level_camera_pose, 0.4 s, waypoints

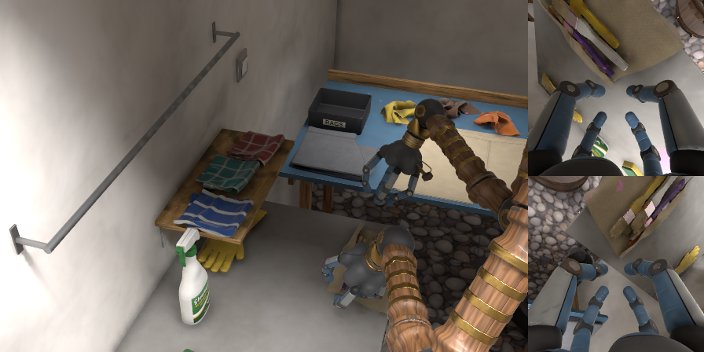R 326 1188 1531, -43 90 -13, -87 -37 32, 48, tips 0 -33 179, 34 0 179, 0 34 179, -34 0 179. L 191 1218 1190, -31 86 40, 86 43 -27, 59, tips 0 39 179, 40 0 179, 0 -40 179, -40 0 179. Base. Camera 2206, -1 59 81, 100 1 0
R582797633457590487413463532048t500500500i500500500m500500500r500500500 L548804547469586540586543473059t500500500i500500500m500500500r500500500 B500500500

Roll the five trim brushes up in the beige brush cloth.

R559779653448584485421459545048i501500500 L546807548462581545578554469059m500500499r500500499
